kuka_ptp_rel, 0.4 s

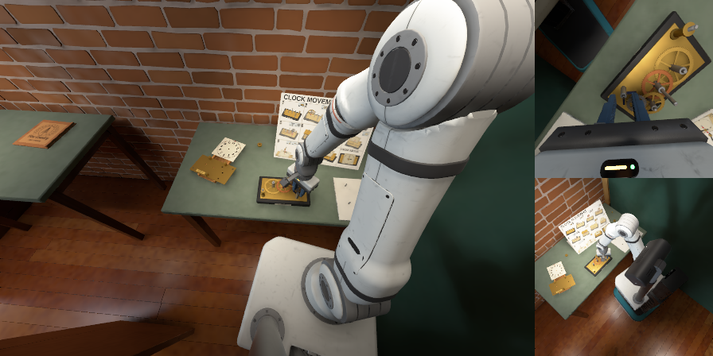R joints -25 17 139 0 24 58, 366 143 86, 0 0 -100, 54 84 0, 28. Torso joints 469. Base. Camera -8 169 708, 53 15 -83, 27 -96 0

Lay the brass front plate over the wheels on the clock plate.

PTP_REL {A1 -6.54, A2 -2.64, A3 -4.17, A4 0.13, A5 6.70, A6 -10.31}
